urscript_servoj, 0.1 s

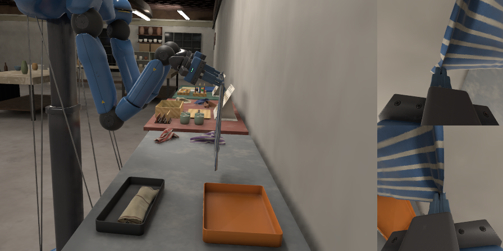R joints -1 8 140 -1 -82 -90, 571 -210 1234, 91 0 -41, 41 1 91, 3. L joints -38 20 126 -35 -86 -70, 571 -12 1255, 91 0 -41, -41 0 -91, 2. Torso joints 768. Base. Camera 523 -1439 1342, -4 97 -22, 100 5 4
servoj([-0.0181, 0.1347, 2.4392, -0.0144, -1.4229, -1.5664]) # right
rq_move(247) # right
servoj([-0.6717, 0.3453, 2.2021, -0.6061, -1.5057, -1.2181]) # left
rq_move(251) # left
set_torso([0.768])
set_base([0.000, 0.000, 0.0000])

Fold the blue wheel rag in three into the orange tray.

servoj([-0.0149, 0.1341, 2.4392, -0.0122, -1.4221, -1.5673]) # right
rq_move(240) # right
servoj([-0.6743, 0.3458, 2.2002, -0.6098, -1.5045, -1.2164]) # left
rq_move(255) # left
set_base([0.000, -0.002, -0.0001])
